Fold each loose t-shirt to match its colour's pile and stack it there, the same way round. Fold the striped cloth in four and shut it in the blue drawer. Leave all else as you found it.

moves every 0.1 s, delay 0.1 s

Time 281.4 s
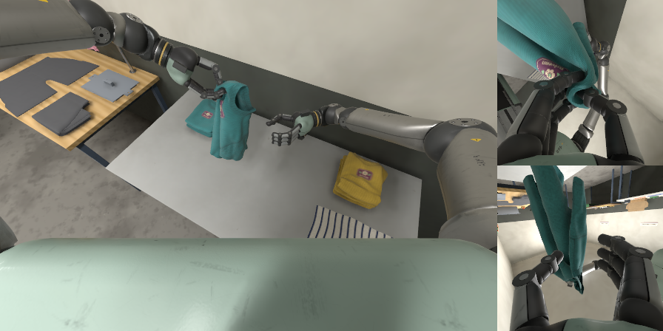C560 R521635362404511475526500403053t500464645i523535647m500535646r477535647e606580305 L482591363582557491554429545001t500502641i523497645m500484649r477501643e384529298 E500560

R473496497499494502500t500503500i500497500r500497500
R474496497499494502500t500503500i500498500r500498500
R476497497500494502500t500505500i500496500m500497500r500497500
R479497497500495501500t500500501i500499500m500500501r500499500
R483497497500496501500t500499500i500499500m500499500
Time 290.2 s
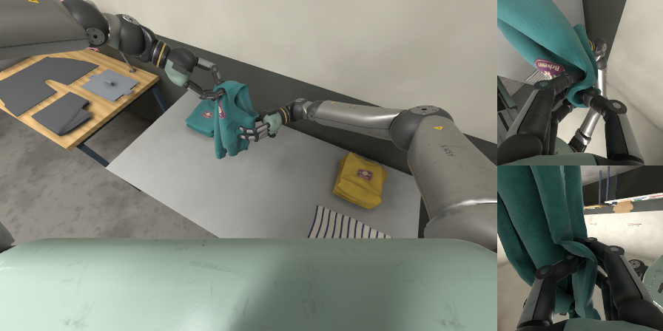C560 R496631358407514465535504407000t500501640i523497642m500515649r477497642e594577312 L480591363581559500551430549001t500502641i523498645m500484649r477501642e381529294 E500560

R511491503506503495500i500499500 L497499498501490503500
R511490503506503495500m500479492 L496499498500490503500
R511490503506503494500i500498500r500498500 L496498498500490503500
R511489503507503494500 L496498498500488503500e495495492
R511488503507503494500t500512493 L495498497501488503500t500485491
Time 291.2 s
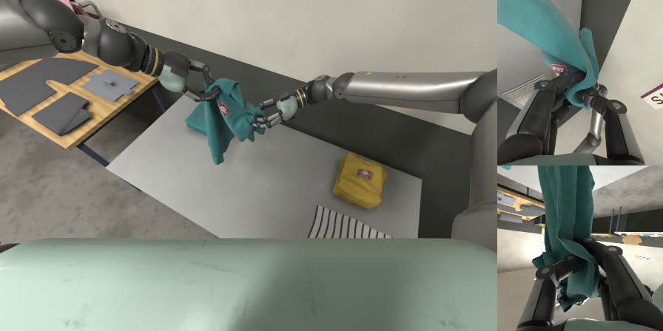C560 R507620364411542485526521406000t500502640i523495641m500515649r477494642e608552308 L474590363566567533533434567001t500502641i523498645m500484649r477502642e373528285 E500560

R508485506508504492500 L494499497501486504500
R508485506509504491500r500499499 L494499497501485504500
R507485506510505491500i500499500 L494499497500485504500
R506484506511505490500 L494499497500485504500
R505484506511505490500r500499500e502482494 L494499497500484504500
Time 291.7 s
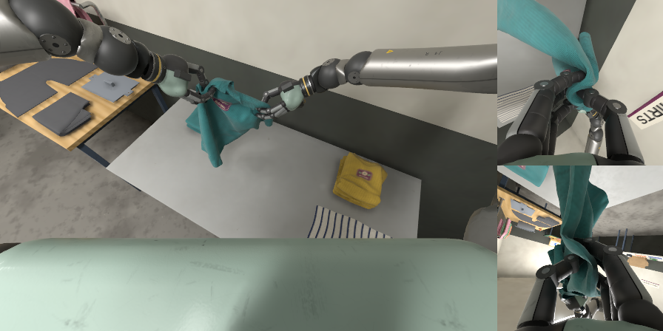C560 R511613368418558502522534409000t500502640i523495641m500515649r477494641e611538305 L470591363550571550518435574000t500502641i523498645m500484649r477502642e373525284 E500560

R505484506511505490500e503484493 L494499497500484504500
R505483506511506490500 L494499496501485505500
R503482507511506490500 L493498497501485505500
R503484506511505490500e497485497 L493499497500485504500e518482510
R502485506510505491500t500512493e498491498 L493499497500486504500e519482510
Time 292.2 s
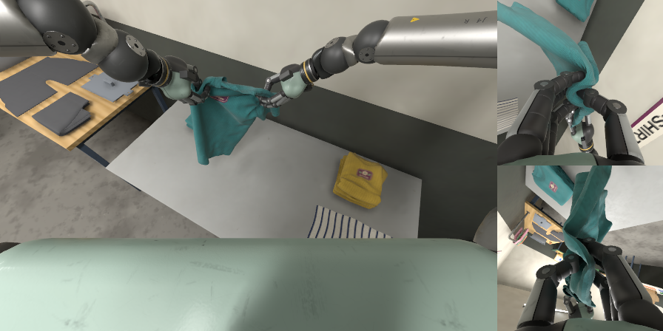C560 R513604373432569523521549415000t500502640i523495641m500515649r477495642e612528301 L466590362528573562501435576000t500502641i523498645m500484649r477502642e380517287 E500560

R502485506510505491500e496490499 L493500497500486504500e520483511
R502485506509505491500 L493499497501487504500e521484511
R502485506509505492500m500477491 L493499497501488504500e521485511
R501487505509504492500 L493500496500488503500e522486511
R501488505508504493500 L493500496500488503500
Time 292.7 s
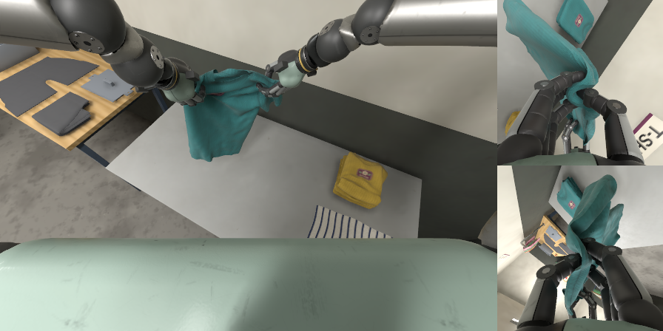C560 R514597377446573541523560423000t500502640i523495641m500515649r477497643e609521300 L462590362508574567486434574000t500502641i523498645m500484649r477502642e391508293 E500560

R501488505507504493500 L492500497500489504500
R502489505507504493500r500495497 L493500497500490504500
R502489505507504494500 L493500497500491503500
R502490505506504495500 L493500497500491502500t500486492
L493501497499494502500
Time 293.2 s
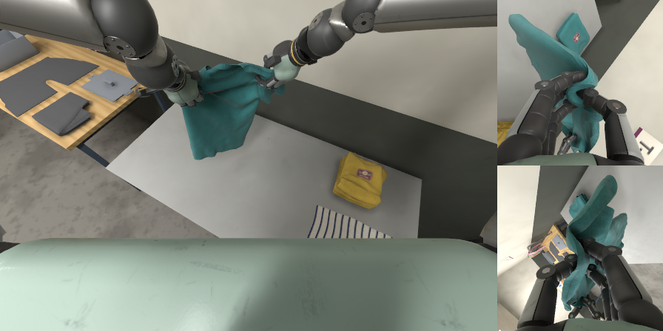C560 R513591380457573553525566430000t500502640i523495641m500515650r477499644e603514300 L459590361493573568476433570000t500502641i523499644m500484649r477502642e401503297 E500560

R504498501501502499500 L495501497
hold
hold
hold
hold
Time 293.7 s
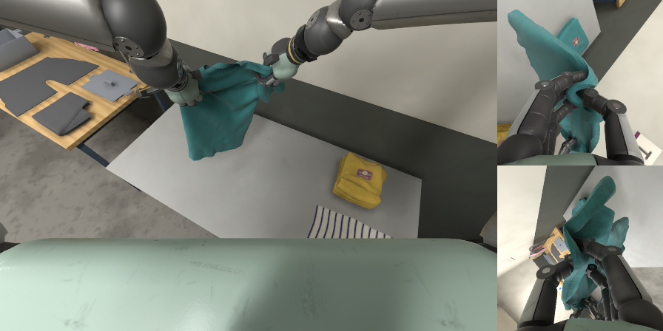C560 R513590380458573554525567430000t500502640i523495641m500515650r477499644e603514300 L459590361492573568476433570000t500502641i523499644m500484649r477502642e403503297 E500560

hold
hold
hold
hold
hold
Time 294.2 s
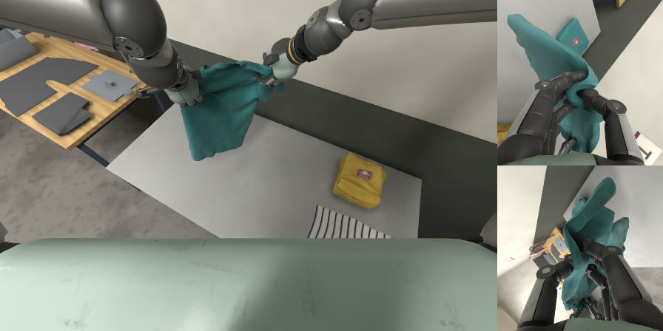C560 R513590380458573554525567430000t500502640i523495641m500515650r477499644e603514300 L459590361492573568476433570000t500502641i523499644m500484649r477502642e403503297 E500560

hold
hold
hold
hold
hold
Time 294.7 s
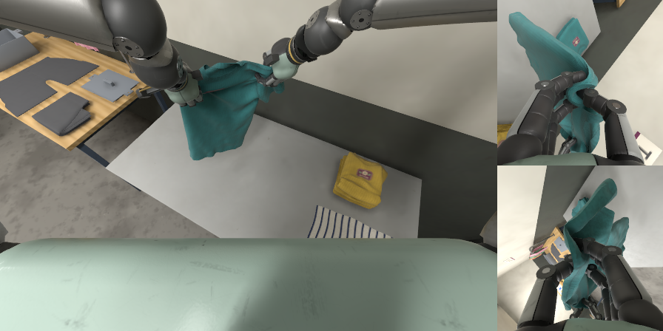C560 R513590380458573554525567430000t500502640i523495641m500515650r477499644e603514300 L459590361492573568476433570000t500502641i523499644m500484649r477502642e403503297 E500560

hold
hold
hold
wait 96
R503500500 L498501497
R501501500500502500500 L499501498499499501500
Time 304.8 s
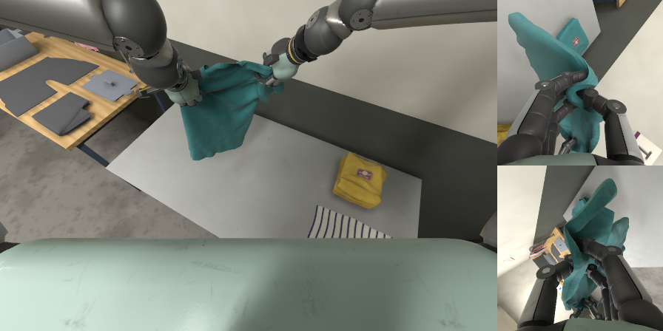C560 R513590380458573554525567430000t500502640i523495641m500515650r477499644e603514300 L459590361492573568476433570000t500501641i523499644m500484649r477502642e403503297 E500560

R499501500 L500502499
R499501499500502499500 L501502499
R500500499
hold
Ri500499500
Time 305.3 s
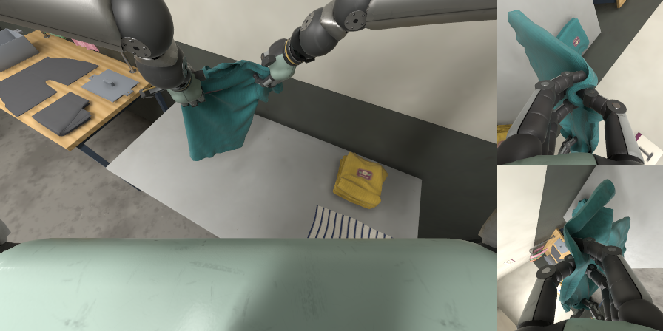C560 R511591380459573555525567430000t500502640i523495641m500515650r477499644e601513301 L460591362491573567476433570000t500501641i523499644m500484649r477502642e405503298 E500560

hold
hold
Rm500477490
hold
L498500498
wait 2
L502503499
L507506501
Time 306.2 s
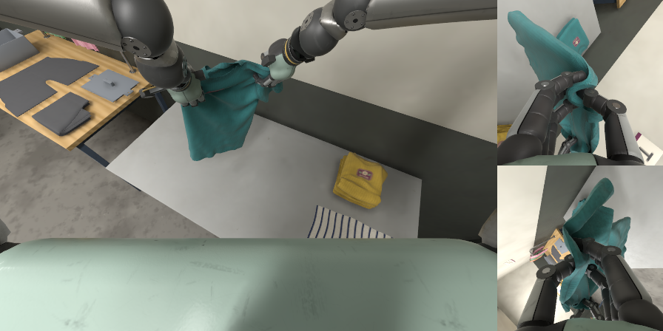C560 R511591380460573555525567430000t500502640i523494642m500515650r477499644e601513301 L461591362491573567475433570000t500501641i523499644m500484649r477502642e406503299 E500560

L510508502
L511508502
L508506501
hold
L500500498
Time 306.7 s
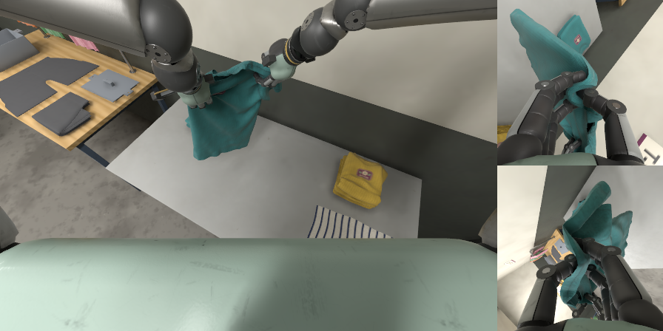C560 R512591380460573555524567430000t500502640i523494642m500515650r477497643e601513301 L465594363490574567476433570000t500501641i523499644m500484649r477502642e410504302 E500560

hold
hold
hold
hold
hold
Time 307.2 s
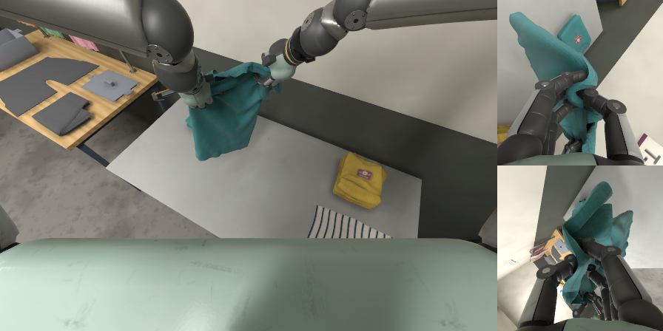C560 R512591380460573555524567429000t500502640i523494642m500515650r477497643e601513301 L465595363491574567476433570000t500501641i523499644m500484649r477502642e411504302 E500560

L499499498
hold
hold
hold
hold
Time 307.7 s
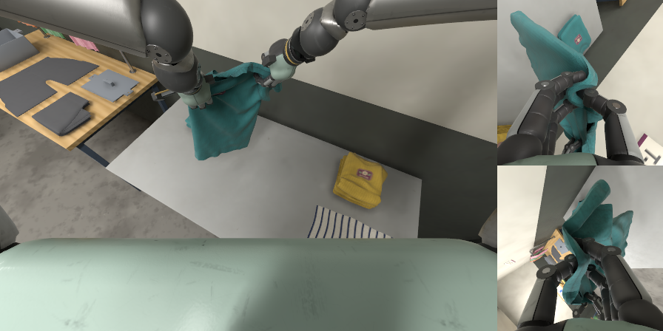C560 R512591380460573555524567429000t500502640i523494642m500515650r477497643e601513301 L465595363491574567476433570000t500501641i523499644m500484649r477502642e410504302 E500560

hold
hold
hold
L500499499t500488493i500504497m500520492r500500501
L501499499t500502499i500493500m500509495r500490503
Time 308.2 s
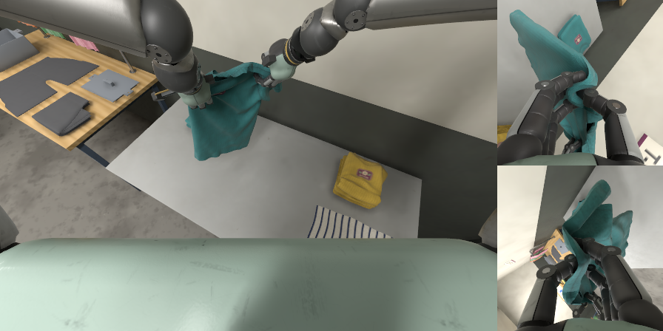C560 R512591380460573555524567429000t500502640i523494642m500515650r477497643e601513301 L465595363491574567476433570000t500502641i523499644m500484649r477502642e410504302 E500560

L501499499500500499500t500519503i500484502m500496497r500483504
Lt500525504i500479503m500490498r500478504
Lt500526504i500479502m500489499r500479503
Lt500515502i500487501r500481501
Lt500506500i500494500m500497500r500491500
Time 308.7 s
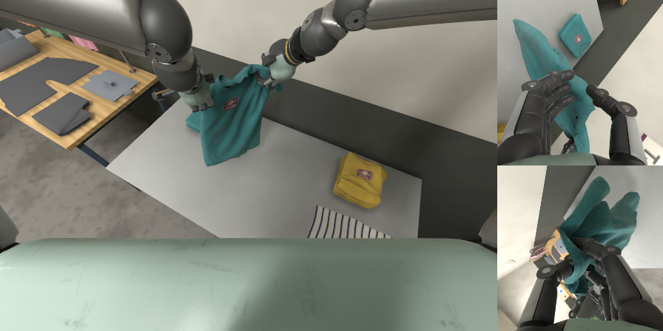C560 R512591380460573555524567429000t500503640i523494642m500515650r477494641e601513301 L465595364491574567475433570032t500525645i523477647m500475647r477478647e410504302 E500560

Rm500476490 Lt500501500i500499500r500498500
Rt500512492 Lm500501500
hold
Lr500501500
hold
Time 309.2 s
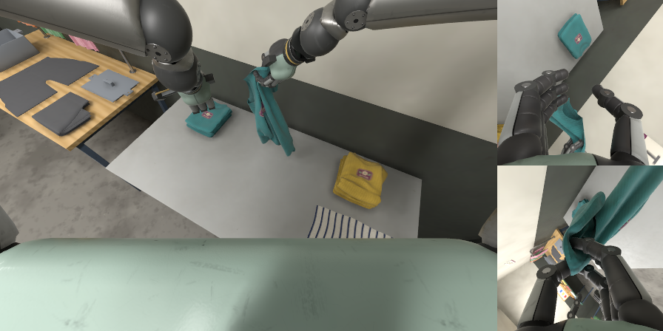C560 R512591380460573555524567429000t500503640i523494642m500515650r477493641e601513301 L465594364491574567475433570036t500528645i523474647m500474647r477473647e410504302 E500560

hold
hold
hold
hold
hold
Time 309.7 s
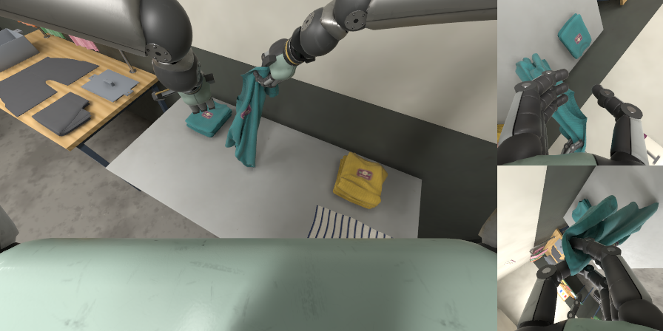C560 R512591380460573555524567429000t500503640i523494642m500515650r477493641e601513301 L465594364491574567475433570036t500528645i523474647m500474647r477474647e410504302 E500560

L497495495m500499500
L494490490501500500500t500501500i500499500m500498500r500499500e497493492
L492487488
R500498498 L492487487t500502500i500498500r500498500
L491489488t500502500i500498500m500498500r500498500
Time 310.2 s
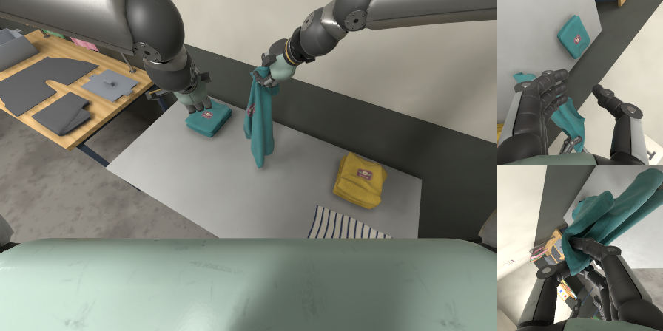C560 R512591380460573555524567429000t500503640i523494642m500515650r477493641e601513301 L463591360491573567475433570038t500528645i523473647m500473647r477473647e407501298 E500560

L491490489m500499500
R500499499500499500500 L492492491t500502500i500498500m500498500r500498500
L492495493500500499500
R501499498500501500500 L492499495498503495500t500503500i500498500m500498500r500498500
R501499497499502500500 L490502497496506489500t500502500
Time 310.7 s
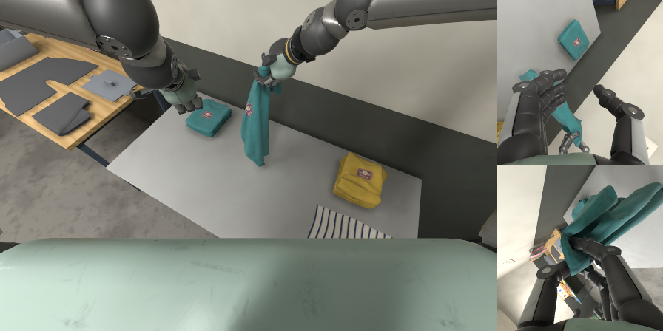C560 R512591380459573555525567430000t500503640i523494642m500515650r477493641e601513301 L458587356493574567475433570043t500531645i523470647m500470647r477470647e397502292 E500560

R499498495 L486505499495507486500t500503500i500498500m500498500r500498500
R498498494499501500500 L483508501495508485500t500501500
R500498493498502500500 L483511503495508485500t500503500i500497500m500497500r500497500
R502499492498502500500 L484513504495508485500t500501500i500498500m500498500r500498500
R503499491499502501500 L486515505495508485500t500503500i500497500m500497500r500497500
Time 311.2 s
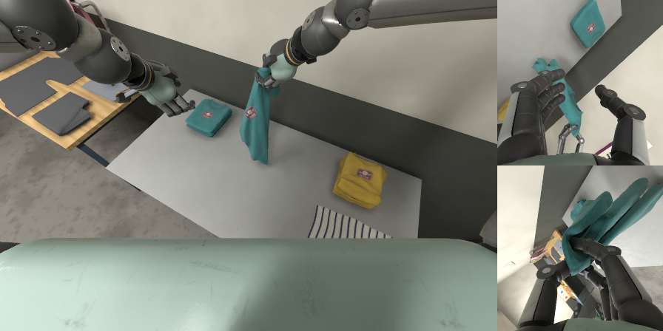C560 R513591378461575554522565427000t500503640i523494642m500515650r477493641e602513301 L452591357522578559469448580048t500534645i523468647m500468647r477468647e371523278 E500560

R504499491499502501500 L487517505495508485500t500502500i500499500m500499500r500499500
R504498491498501500500 L489518504496508485500t500503500i500497500m500497500r500497500
R503499491498501500500 L492518503496508484500t500502500i500499500m500499500r500499500
R502499492498502500500 L495518502495508484500t500502500i500498500m500498500r500498500
R502499492498502500500 L498518501495508485500
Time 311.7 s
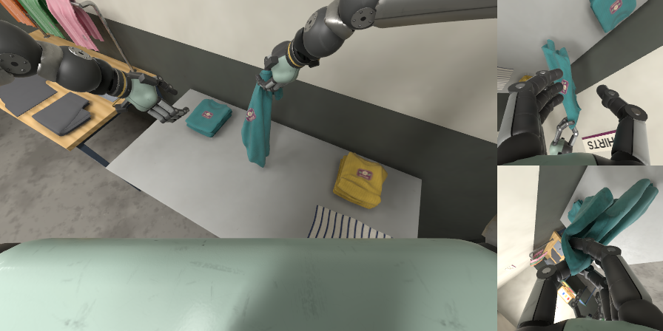C560 R514591374462576553520563424000t500503640i523494642m500515650r477493641e603512299 L446601360552572545470466589053t500536645i523465647m500465647r477465647e361540268 E500560

R502499493 L500520502495508485500
R503499493499501500500 L502521503495508486500
R503499493498502500500e498495498 L504521504496507486500
R503499493498502501500 L504522504496507486500
R502499493 L504523504496507487500
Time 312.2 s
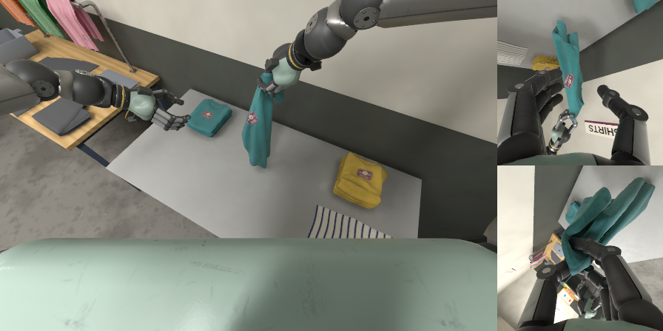C560 R514590371464577552517560422000t500503640i523494642m500515650r477493641e603510298 L447613362576559529476482596055t500537645i523464647m500464647r477464647e362547273 E500560

R502499493499501500500 L505522505496506488500
R502499494499502500500 L507522506496506489500
R502499494499501500500 L507521506497506489500
R502499494499501500500 L507520505497505490500
R502499494499501500500 L507519505497504491500
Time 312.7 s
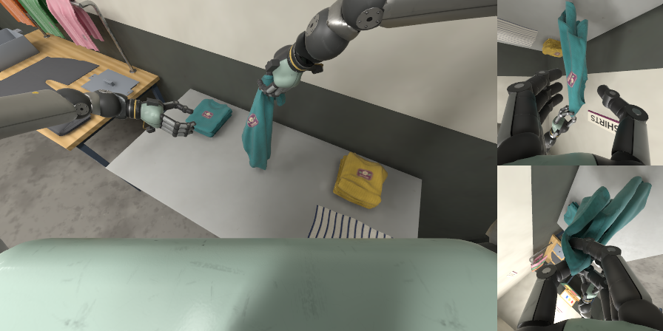C560 R515590368465578551515559420000t500503640i523494642m500515650r477493641e604509297 L450625365589542515486494599055t500537645i523464647m500464647r477464647e368556284 E500560

R502499494499501500500 L507517505497504491500
R502499495499501500500 L506516503498503492500
L504509501499502496500
hold
hold
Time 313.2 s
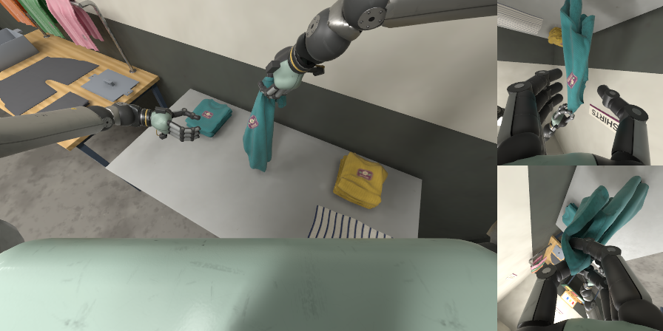C560 R515591366465579550514557419000t500503640i523494642m500515650r477493641e604509297 L452632367595531508492500600055t500537645i523464647m500464647r477464647e373564290 E500560

hold
hold
hold
L502499499
L502498499
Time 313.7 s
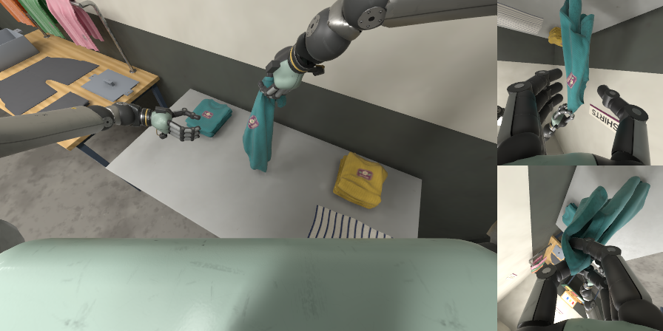C560 R515591366465579550514557419000t500503640i523494642m500515650r477493641e604509297 L452632367595531508492500600055t500537645i523464647m500464647r477464647e373564290 E500560

hold
hold
hold
hold
hold
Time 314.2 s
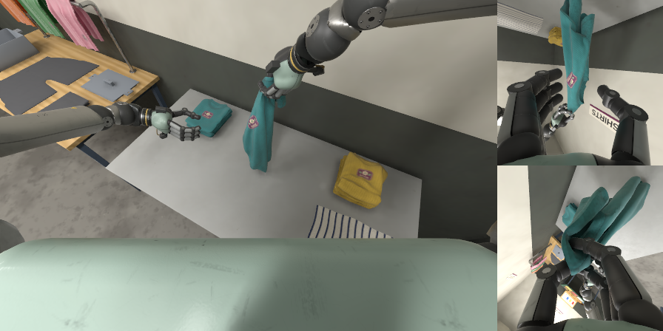C560 R515591366465579550514557419000t500503640i523494642m500515650r477493641e604509297 L453632367595531508492500600055t500537645i523464647m500464647r477464647e373564290 E500560

hold
hold
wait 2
R501498498500497501500 L502500498500500499500
R501498498500493501500 L502502498500501499500
R502499498500491500500 L502503498
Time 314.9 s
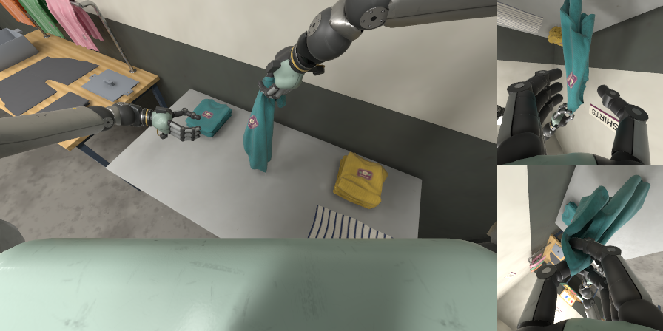C560 R515590366462579549517558420000t500503640i523494642m500515650r477493641e606510296 L453633367595530507492500600055t500537645i523464647m500464647r477464647e373565290 E500560

R502499497500491500500 L503502498500501499500
R500499497500490500500 L503502498500502499500
R500499497500489500500 L502503498501502499500
R500498498500489500500 L502504498500502499500
R500498498500488500500 L502504498500501499500
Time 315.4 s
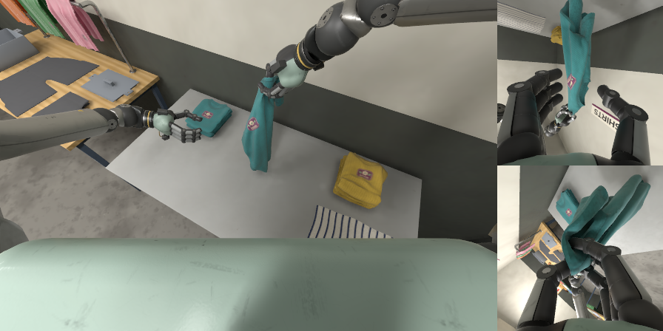C560 R514590365454579540533557425000t500503640i523494642m500515650r477493641e609513295 L454635367596529504495500600055t500537645i523464647m500464647r477464647e375567292 E500560

R500498498500487501500 L502504498500501499500
R500498497500486501500e501502501 L503504497500502498500
R501498497500486500500 L503504497500502498500
R500498498500486500500 L503504498500502499500
R499499497500485500500 L502505498500502499500
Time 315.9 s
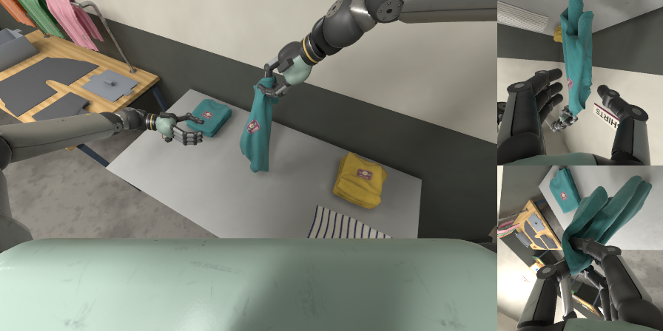C560 R514590364445579527551557436000t500503640i523494642m500515650r477493641e610514295 L455638366597526501499501600055t500537645i523464647m500464647r477464647e377571293 E500560

R499498497500485500500 L502505498500502498500
R500498498500485500500 L503505497500502498500
R499498498500485500500 L503505498501502499500
R499498497500485500500 L503504498501502499500
R499498497500485501500 L503504498500502498500
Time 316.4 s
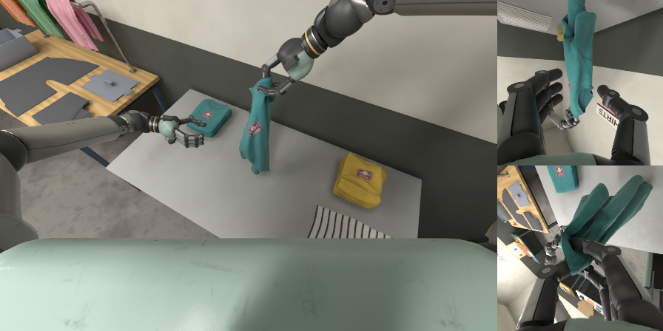C560 R513589363440579510567557453000t500503640i523494642m500515650r477493641e608515297 L456641366597523498502500600055t500537645i523464647m500464647r477464647e380574295 E500560

R499498497500485501500 L503505497500503498500
R500498498500486500500 L502505497
R500498498500486500500 L503504498500502499500
R499499497500486500500 L502504498500502499500
R499499497500487500500 L502504497500502498500
